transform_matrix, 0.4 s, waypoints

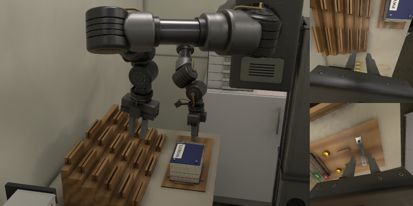R 272 -235 46, 0 -1 -100, -8 -100 1, 34. L 408 195 259, 13 -8 -99, -98 15 -14, 28. Base. Camera 101 1290 830, 21 -90 -38, -98 -22 0
right matrix: 0.997 -0.083 -0.002 0.272 -0.083 -0.997 -0.007 -0.235 -0.001 0.007 -1.000 0.046; gripper: 0.034
left matrix: -0.160 -0.978 0.134 0.408 -0.985 0.150 -0.079 0.195 0.058 -0.144 -0.988 0.259; gripper: 0.028
base: 0.000 0.000 0.000

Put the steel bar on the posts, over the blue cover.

right matrix: 0.996 -0.092 -0.001 0.273 -0.092 -0.996 -0.004 -0.237 0.000 0.004 -1.000 0.018
left matrix: -0.160 -0.978 0.134 0.408 -0.985 0.150 -0.080 0.195 0.058 -0.144 -0.988 0.259
base: 0.000 0.000 -0.001
